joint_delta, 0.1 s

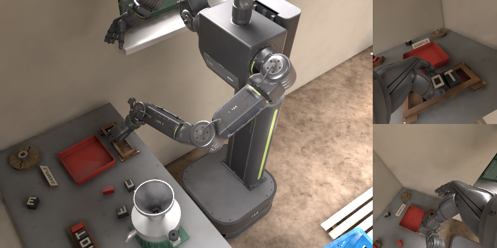R joints -6 147 37 131 -75 74 -8, 430 -209 457, 62 23 -75, 3 -96 -26, 81, tips 13 -10 103, 18 89 104, 3 90 105, -11 90 102, -24 88 86. L joints 55 -2 -90 74 17 -58 100, 498 -191 41, 0 -41 -91, -100 1 0, 35, tips 13 -15 104, 20 -62 105, 6 -63 106, -8 -35 47, -18 -35 43. Torso joints 730. Base. Camera 834 752 1170, -40 -54 -74, -80 59 0

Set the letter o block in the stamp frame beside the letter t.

L498493497490496499499485t501482496i499510498m500510497r500500500l501501501 B500500500
